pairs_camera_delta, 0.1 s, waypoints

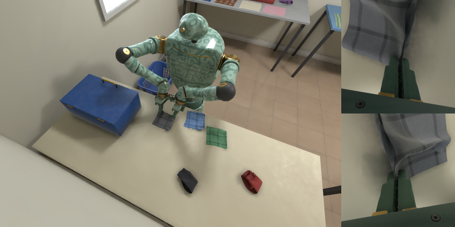R -73 -18 1133, -12 82 55, -39 48 -79, 3. L 24 20 1111, -30 74 60, 38 -48 79, 3. Base. Camera 960, 1 -56 -83

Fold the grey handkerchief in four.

R: position x=+2 y=-3 z=+7 rotation rx=+0.3 ry=+0.2 rz=-0.1 grip=+1 | L: position x=+3 y=-2 z=+8 rotation rx=+0.2 ry=+0.1 rz=-0.1 grip=+1 | base forward=+0 left=+0 turn_left=+0.0
